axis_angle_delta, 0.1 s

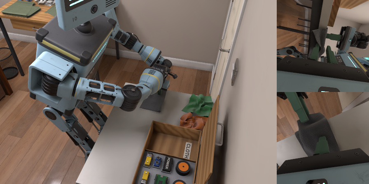R 423 187 16, 0 21 -98, 99 -17 -3, 0. L 400 270 1, 1 -100 0, -1 0 100, 24. Base. Camera 643 -932 1096, -22 69 -69, 96 29 -2

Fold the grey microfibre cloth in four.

right position: 0.0 0.0 -0.2; rotation: 0.48 0.85 0.23 0.1; gripper: 0.2
left position: 0.0 -0.1 0.1; rotation: -0.84 0.52 -0.14 0.1; gripper: 0.7
